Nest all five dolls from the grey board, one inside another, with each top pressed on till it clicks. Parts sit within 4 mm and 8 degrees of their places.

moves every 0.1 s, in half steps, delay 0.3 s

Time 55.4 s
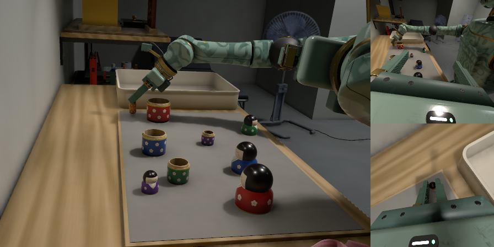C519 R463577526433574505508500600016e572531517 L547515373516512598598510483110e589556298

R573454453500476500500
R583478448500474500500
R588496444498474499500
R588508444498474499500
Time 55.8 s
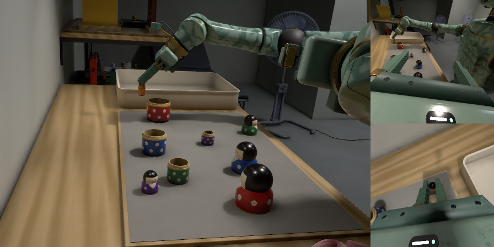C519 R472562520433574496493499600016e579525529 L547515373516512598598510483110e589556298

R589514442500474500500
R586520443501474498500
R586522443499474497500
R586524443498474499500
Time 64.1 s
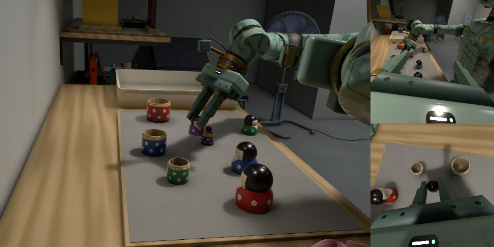C519 R511565447452581466442500581027e577528526 L547515373516512598598510483110e589556298

R552506581
R543504564
R530502544
R515502521
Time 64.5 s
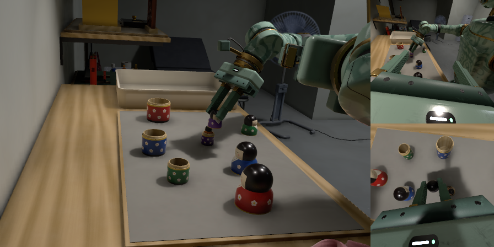C519 R522567465451581466443499582027e592529541 L547515373516512598598510483110e589556298

hold
hold
R500500500
hold
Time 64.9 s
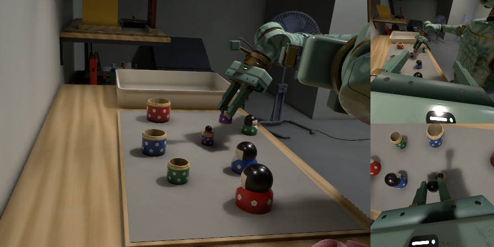C519 R529567475452581467443500582027e602528548 L547515373516512598598510483110e589556298

hold
R475502503
R450508505
R449520504
R466530503
R486530501
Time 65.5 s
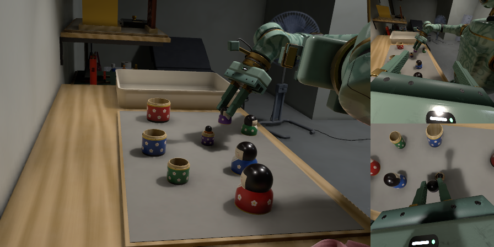C519 R527568475452581467443499582027e601529547 L547515373516512598598510483110e589556298

R497526501
R500522500
R500520500
R502520501
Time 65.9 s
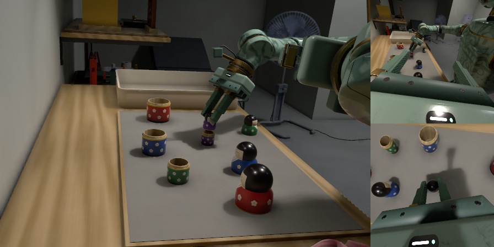C519 R519572476452581467443500582027e597532544 L547515373516512598598510483110e589556298

R502524501
hold
R502522501
R502522501
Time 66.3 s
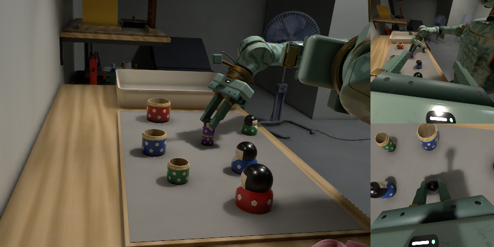C519 R519576476451580466443499582027e598534544 L548515373516512598598510483110e589556298

hold
R502518501
R502504501
R502490501
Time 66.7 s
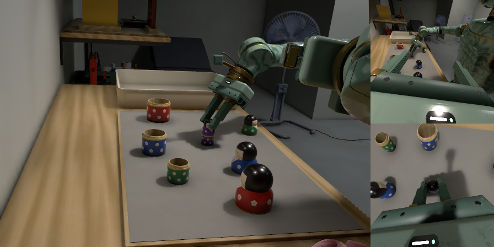C519 R519577476450580466443499582027e598534544 L548515373516512598598510483110e589556298

R502476501
R503468499
R503480499
R500492500
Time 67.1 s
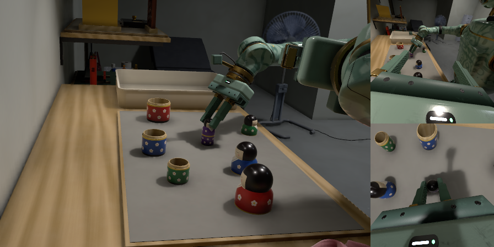C519 R519576476452581467443500582027e598533544 L547516373516512598598510483110e589556298

hold
hold
R494492475500498500500
R486486447500496500500
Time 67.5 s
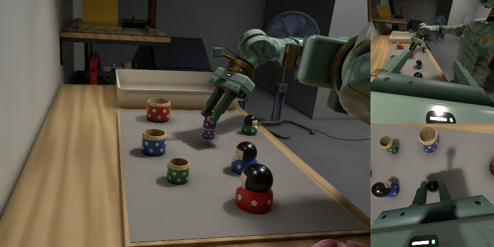C519 R519572476452581467443499582027e597531544 L547515373516512598598510483110e589556298

R478480421500494500500e442488457
R476474406500492500500
R473472402500492500500
R473474402499492502500
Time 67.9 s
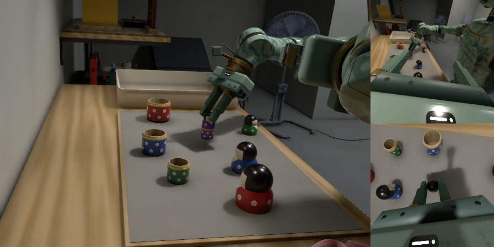C519 R517571471452581466442500581027e593531541 L547515373516512598598510483110e589556298

R473476402499492502500
R475480403500494500500
R480486422500494500500
R487494448
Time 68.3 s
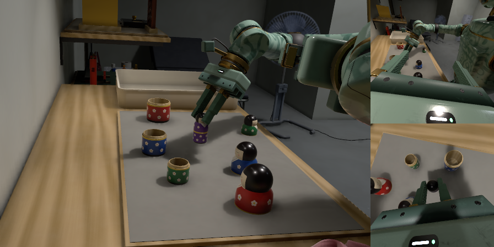C519 R511566450454581463437500578027e579528528 L547515373516512598598510483110e589556298

R494498475
hold
hold
hold
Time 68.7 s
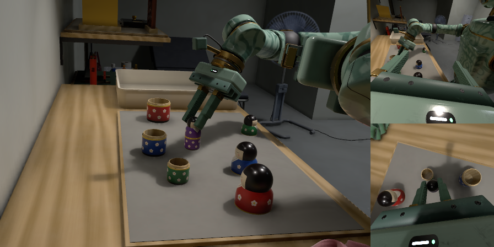C519 R507563434456581462434500575027e570526515 L547515373516512598598510483110e589556298

R502498501
R499498497
R487498476
R476500455
R473506453
R478512463
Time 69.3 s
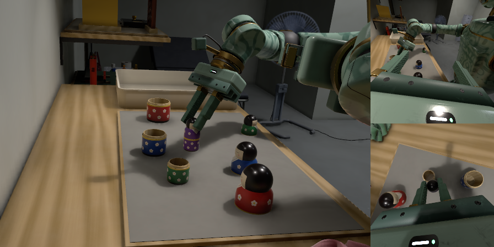C519 R506563432456581461434500575027e569526514 L547515373516512598598510483110e589556298

R488520481
R497526493
R500536500
R502544501
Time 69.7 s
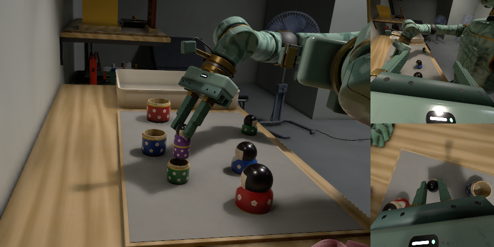C519 R501564424456581462434500575027e565526504 L547515373516512598598510483110e589556298

R502536501
R502524501500500500524
R500512500
hold
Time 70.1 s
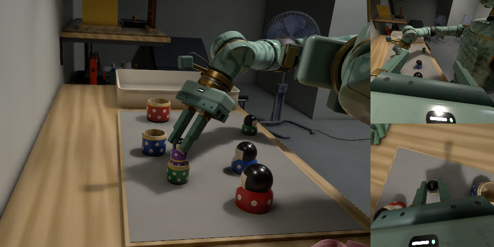C519 R500571423456581461434500575027e566531503 L547515373516512598598510483110e589556298

hold
hold
hold
R508482510
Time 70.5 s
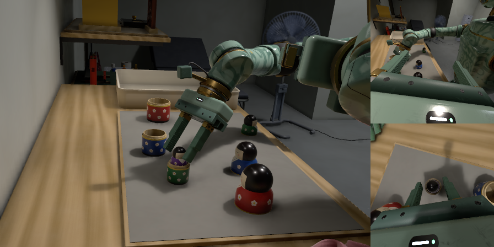C519 R500576423456581461434500575051e566533503 L547515373516512598598510483110e589556298

R518466525500500500503
R534470551500502500500
R547484573
R555494587500502500500
R556498588500504500500
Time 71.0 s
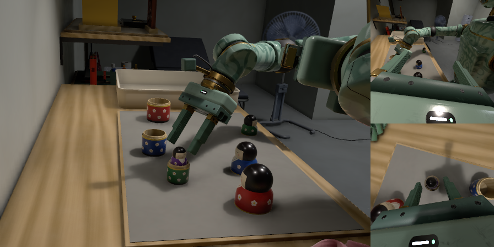C519 R502572425456581461434500575054e567531506 L547515373516512598598510483110e589556298

R556500588501504498500
R558502589501502498504
R558502589501502498500
R556504588501504498506
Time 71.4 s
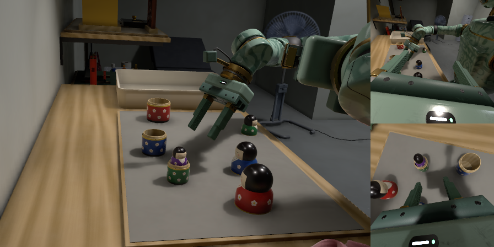C519 R514570444455581463436499577054e576531524 L547515373516512598598510483110e589556298

R556504588
R557504586501502498500
R558504589501504498500
R556504588501504498503
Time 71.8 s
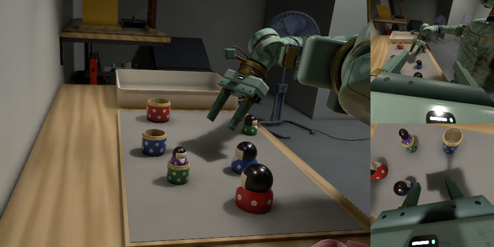C519 R525570461454581464437499578060e591530540 L547515373516512598598510483110e589556298

R558504589
R557504586501502498500
R556504585
R552502581501502498500
